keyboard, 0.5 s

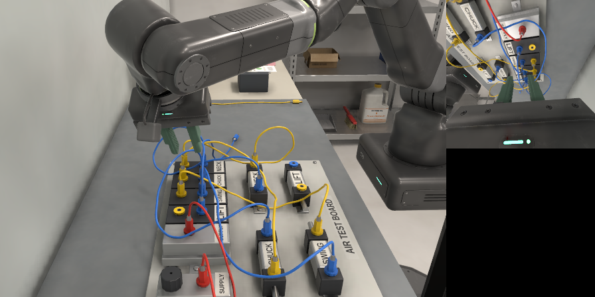R -62 310 602, 15 89 44, -99 12 9, 27. Base. Camera 524, 0 47 88, 100 0 0

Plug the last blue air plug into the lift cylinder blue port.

> d15 r42 w99 k8 q32 l20
